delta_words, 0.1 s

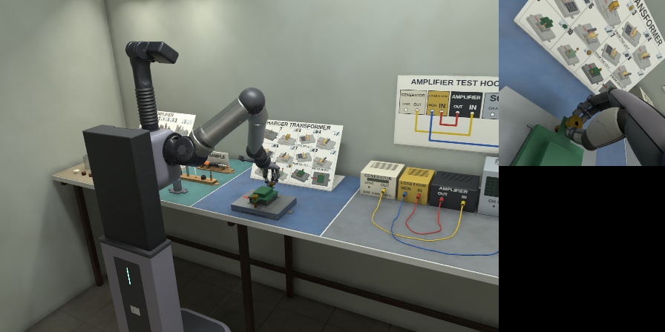R 47 682 1620, -1 100 0, 71 0 71, 16, tips 13 25 104, 19 53 105, 3 53 105, -8 34 50. Base. Camera 766, -2 35 94, 100 6 0

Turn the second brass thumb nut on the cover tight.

R right 1 up 1 cw 36 close 15t503529487i499488496m501487494r500500498 B500500500
